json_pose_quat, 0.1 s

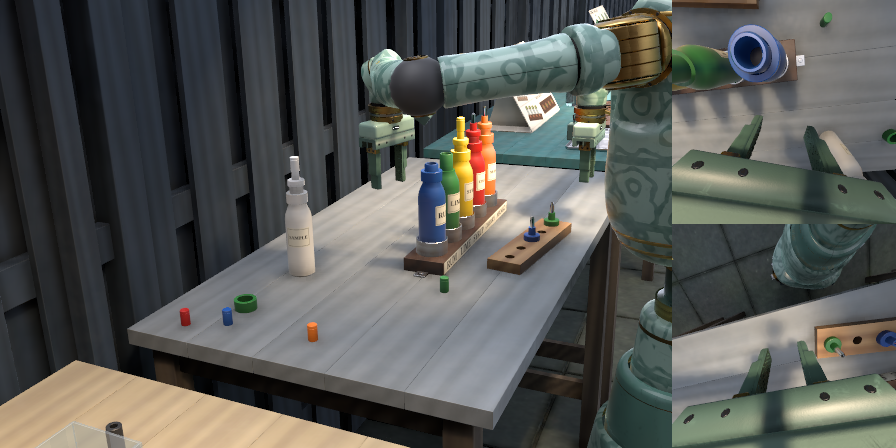R 315 -143 116, 0 1 -100, -32 95 1, 37. L 486 310 177, 0 -1 -100, -1 100 -1, 58. Base. Camera -559 1363 593, 71 -62 -32, -67 -74 -5
{"right": {"position": [0.315, -0.143, 0.116], "rotation": [0.000, 0.160, -0.987, -0.005], "gripper": 0.037}, "left": {"position": [0.486, 0.310, 0.177], "rotation": [0.001, -0.003, 1.000, -0.005], "gripper": 0.058}, "base": [0.000, 0.000, 0.000]}

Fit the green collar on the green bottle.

{"left": {"position": [0.483, 0.343, 0.132], "rotation": [0.005, -0.021, 1.000, -0.006]}}
